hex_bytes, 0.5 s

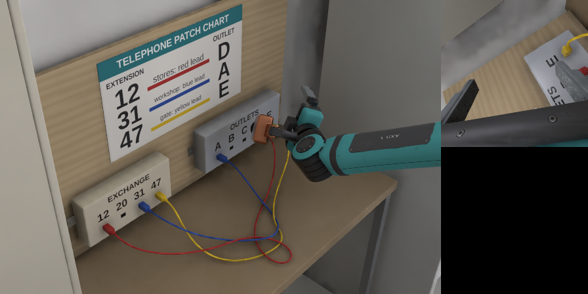R 188 769 1230, -8 7 99, -31 94 -10, 110. Camera 955, 0 58 81, 100 0 0

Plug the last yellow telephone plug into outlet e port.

7E36756BC68E8AEA81000
